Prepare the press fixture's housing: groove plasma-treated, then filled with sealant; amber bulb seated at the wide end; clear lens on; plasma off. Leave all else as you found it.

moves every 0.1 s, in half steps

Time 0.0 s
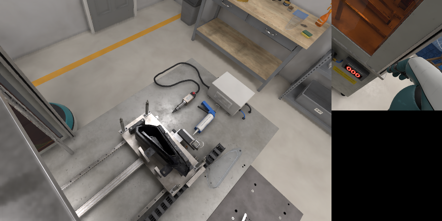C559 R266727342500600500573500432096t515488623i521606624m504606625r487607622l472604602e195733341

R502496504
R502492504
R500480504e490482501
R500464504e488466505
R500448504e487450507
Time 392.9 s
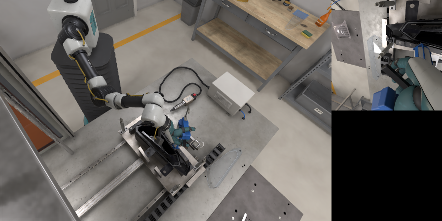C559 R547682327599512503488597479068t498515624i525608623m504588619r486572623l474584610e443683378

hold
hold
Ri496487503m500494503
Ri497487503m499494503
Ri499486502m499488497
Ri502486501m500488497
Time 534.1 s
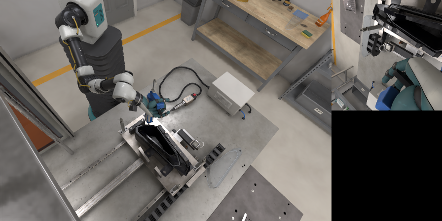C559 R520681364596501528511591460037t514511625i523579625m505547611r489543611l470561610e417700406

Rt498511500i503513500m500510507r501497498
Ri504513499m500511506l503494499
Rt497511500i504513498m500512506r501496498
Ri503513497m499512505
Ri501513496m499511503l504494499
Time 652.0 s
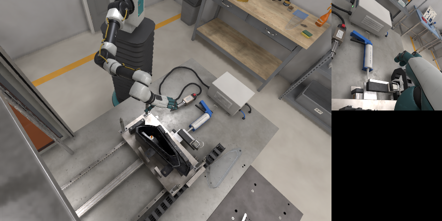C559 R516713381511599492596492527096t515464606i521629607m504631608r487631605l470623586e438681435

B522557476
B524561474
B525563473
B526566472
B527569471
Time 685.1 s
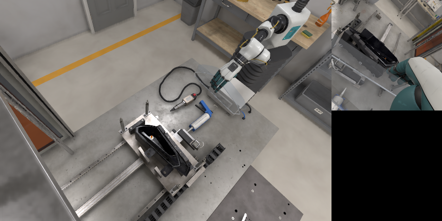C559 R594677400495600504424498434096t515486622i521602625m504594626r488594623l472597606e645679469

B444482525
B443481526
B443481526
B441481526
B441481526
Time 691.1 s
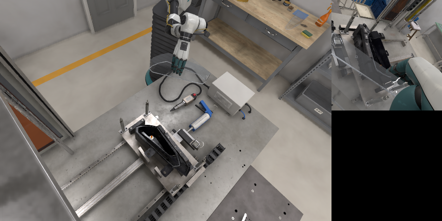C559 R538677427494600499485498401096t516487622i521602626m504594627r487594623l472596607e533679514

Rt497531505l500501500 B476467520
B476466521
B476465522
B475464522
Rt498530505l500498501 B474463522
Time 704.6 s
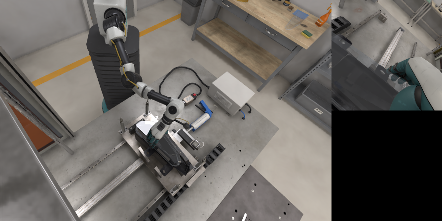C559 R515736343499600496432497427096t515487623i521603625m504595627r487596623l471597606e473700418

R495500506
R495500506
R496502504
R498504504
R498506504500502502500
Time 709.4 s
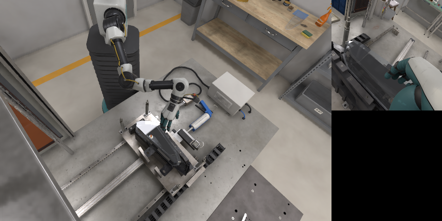C559 R533719361516597485444496417082t515495625i521587626m504597625r487594622l473585610e468701416

R560530594493488467500t500511500i500489500m500488500r500488500l499493499
R557534600495492465500t500511500i500489500m500488500r500488500l499498499
R551540603499494464500t500510500i500495500m500488500r500488500l500497500
R545544604501494462500t500510500i500495500m500488500r500494500l500497500
R537548606504492460500t500510500m500495500r500495500l500497500
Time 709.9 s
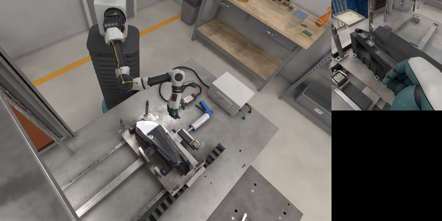C559 R547727384544588483450508413051t515510625i521575626m504576625r487577622l473576609e463711421

R531548605504492460500t500510500m500496500r500496500
R527550605506490458500t500503499i500497499
R523552604508490459500t501512498i500493498m500495499
R519554604510490459500t500504500i500499500m500499500
R517554604510490459500t500511498i500497499m500498499
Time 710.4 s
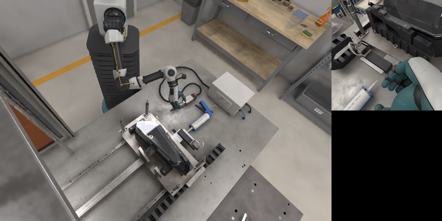C559 R554738406569571490461525411032t516523624i521568624m504571625r487573622l472575609e455728432

R515554602510490461500t499497501i500505501m500502500
R513552600512488461500
R509540577509490469500
R504520543
hold
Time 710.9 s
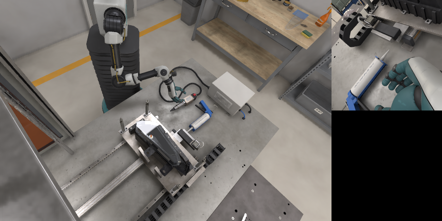C559 R558749429588548501478541411036t515521625i521573625m504572625r487573622l472575609e446742451

hold
hold
hold
R502498502
R504500502
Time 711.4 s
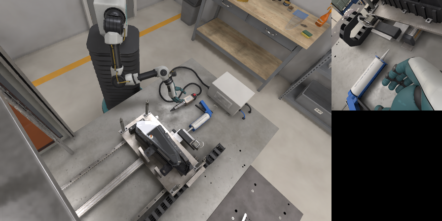C559 R558750429588548501479541411036t515521625i521573625m504572625r487573622l472575609e446742451

R504500500
hold
hold
hold
hold
B501502499
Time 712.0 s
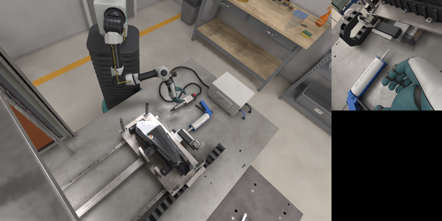C559 R559750428588548501479541411036t515521625i521573625m504572625r487573622l472575609e446742451

B504506497
B508511494
R503496506500500500500 B512516492
B515522490
B518527487
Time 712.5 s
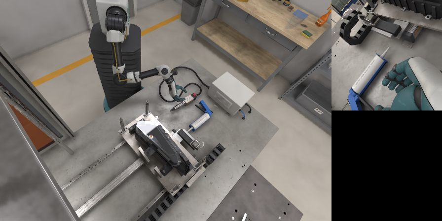C559 R560750432588548499477541412036t515521625i521573625m504572625r487573622l472575609e449742458

B522531484
B525535482
B528539481
B530543479
B533547477
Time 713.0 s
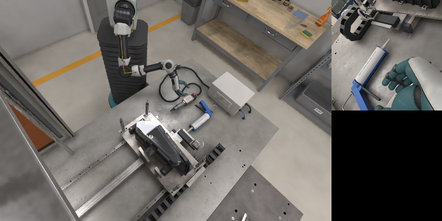C559 R566750443588548494471541414036t515521625i521573625m504572625r487573622l472575609e456742476

B536551474
B538553473
B540555472
B542558471
B543559470
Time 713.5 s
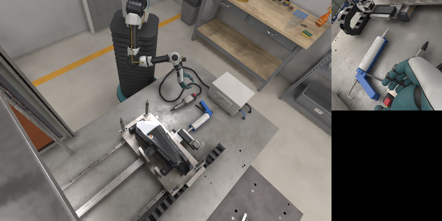C559 R575750460587548485463541417036t515521625i521573625m504572625r487573622l472575609e469742502

B545562468
B546563468
B546564468
B546564468
B547564467
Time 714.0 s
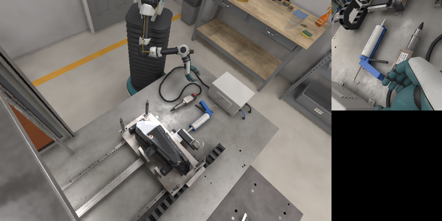C559 R588750477584548476454541422036t515521625i521573625m504572625r487573622l472575609e487742532

B547563467
B545562468
B544562469
B544561470
B541557471
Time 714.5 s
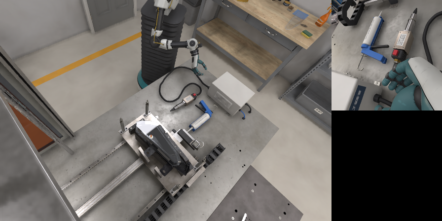C559 R603750493581548466445541427036t515521625i521573625m504572625r487573622l472575609e508741558

B540556472
B538553473
B536549475
B534547476
R500498502 B531544478
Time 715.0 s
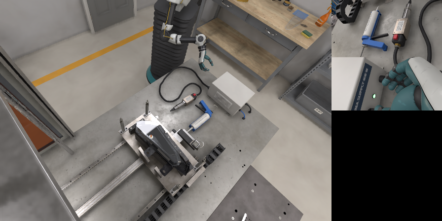C559 R616750505577548459439541433036t515521625i521573625m504572625r487573622l472575609e528741579

B528539480
B524534483
B521530485
B518526487
B515521489
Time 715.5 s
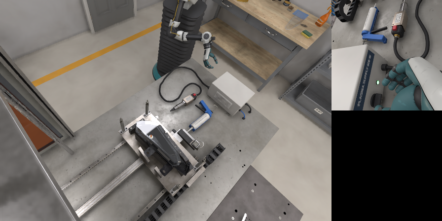C559 R626750512575548454435541437036t515521625i521573625m504572625r487573622l472575609e542741591

B511516492
B507511495
B504507497
hold
hold
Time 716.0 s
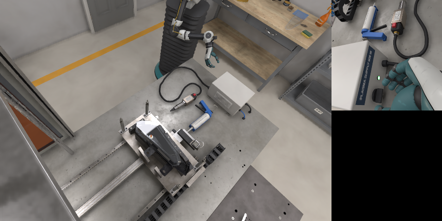C559 R629750514574548453433541438036t515521625i521573625m504572625r487573622l472575609e546741595

hold
hold
hold
R512522503512492495500
R520550504525486490500
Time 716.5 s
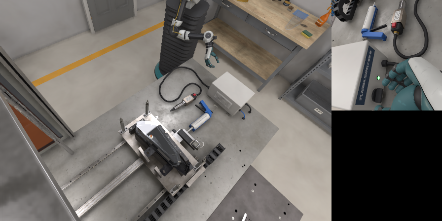C559 R629751514575548455435543438036t515521625i521573625m504572625r487573622l472575609e546741595

R522568502533480487500
R522566504533480487500
R520562504533482485500
R518558504534486483500
R512554503534488481500
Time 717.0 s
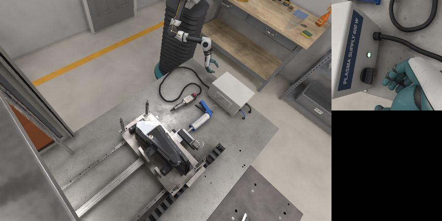C559 R634767516586547480450567445036t515521625i521573625m504572625r487573622l472575609e542737589

R508546501534492479500
R502540498534496477500
R501532494532498477500
R497526492530502475500
R495518488530504475500
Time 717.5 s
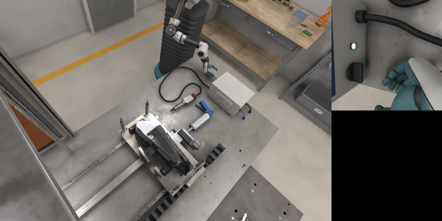C559 R636776515594533493467587464036t515521625i521573625m504572625r487573622l472575609e539732582

R489512483531510473500
R488506477526512474500
R484502472524516474500
R483496468524518474500
R481492466523520472500
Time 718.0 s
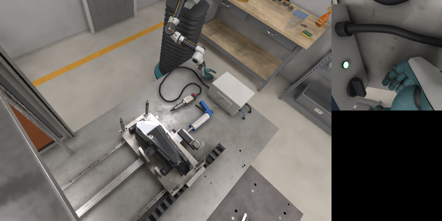C559 R633778510598514489484598485036t515521625i521573625m504572625r487573622l472575609e535726577

R485492463520520474500
R511502467516516481500
R543510472509510489500
R562510483
R557504489
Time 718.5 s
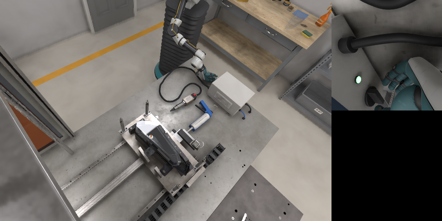C559 R637779501597500478500600500036t515521625i521573625m504572625r487573622l472575609e544728575

R535498495
hold
hold
hold
hold
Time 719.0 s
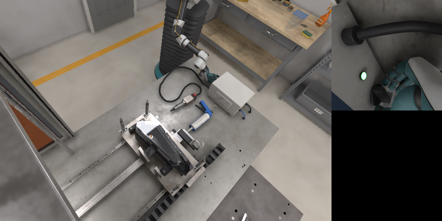C559 R641779500597500478500600500036t515521625i521573625m504572625r487573622l472575609e549730575

hold
R500496504
hold
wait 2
R500496502t500506500i500495500m500496501r500495500l500495500
hold
